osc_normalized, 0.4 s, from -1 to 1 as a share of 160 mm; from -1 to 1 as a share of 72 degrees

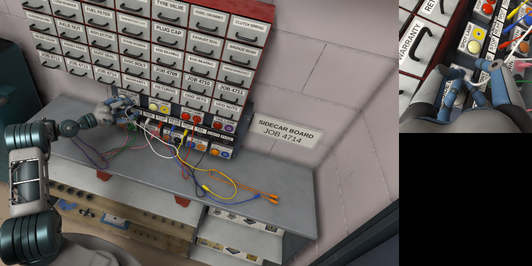R 672 227 920, 85 -52 3, 23 31 -92, 6, tips 0 -13 155, 43 0 163, 0 12 155, -20 0 157. Base. Camera -83 -232 1644, 70 12 -70, 30 -94 14

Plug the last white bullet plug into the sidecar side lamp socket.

[0.001, 0.012, -0.001, 0.001, 0.070, 0.117, 1.00, 0.000, 0.000, 0.000, 0.000, 0.000, 0.000, 0.000, 0.000, 0.000, 0.000, 0.000, 0.000, 0.000, 0.000, 0.000]
